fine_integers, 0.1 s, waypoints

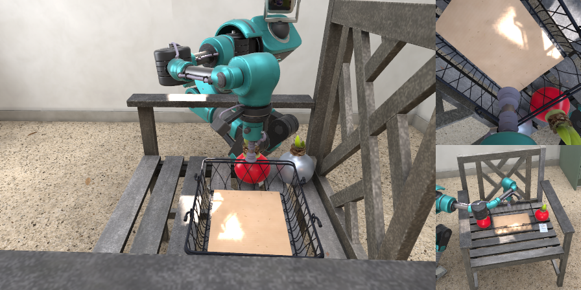R 493 -498 178, 0 0 -100, -97 -24 0, 40. Camera 817 -894 489, -64 60 -48, 68 73 0
49299,-49823,17830,-24738,19345,-45,4000

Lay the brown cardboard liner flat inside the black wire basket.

done
